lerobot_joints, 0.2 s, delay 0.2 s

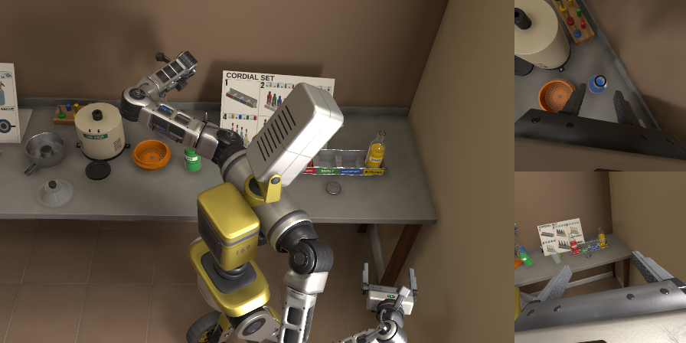R joints -35 26 71 133 -51 82 -53, 249 -324 299, 65 75 -16, 76 -64 7, 110. L joints 70 135 -79 107 -108 79 85, 78 695 236, -16 48 -86, 95 31 0, 51. Torso joints 404. Base. Camera -548 -783 1588, 39 54 -75, 85 -52 6
{"right_j1.pos": -34.8, "right_j2.pos": 26.4, "right_j3.pos": 71.0, "right_j4.pos": 133.4, "right_j5.pos": -51.0, "right_j6.pos": 82.2, "right_j7.pos": -53.2, "right_grip.pos": 100, "left_j1.pos": 69.9, "left_j2.pos": 135.2, "left_j3.pos": -79.3, "left_j4.pos": 107.0, "left_j5.pos": -108.0, "left_j6.pos": 78.7, "left_j7.pos": 85.4, "left_grip.pos": 46, "t1.pos": 404.2, "forward.pos": 0.0, "left.pos": 0.0, "turn_left.pos": 0.0}

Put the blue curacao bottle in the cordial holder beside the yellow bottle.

{"right_j1.pos": -34.7, "right_j2.pos": 26.3, "right_j3.pos": 71.0, "right_j4.pos": 133.4, "right_j5.pos": -51.0, "right_j6.pos": 82.2, "right_j7.pos": -53.2, "right_grip.pos": 100, "left_j1.pos": 71.3, "left_j2.pos": 132.2, "left_j3.pos": -88.6, "left_j4.pos": 101.3, "left_j5.pos": -111.1, "left_j6.pos": 70.4, "left_j7.pos": 85.2, "left_grip.pos": 46, "t1.pos": 404.2, "forward.pos": 0.0, "left.pos": 0.0, "turn_left.pos": 0.0}
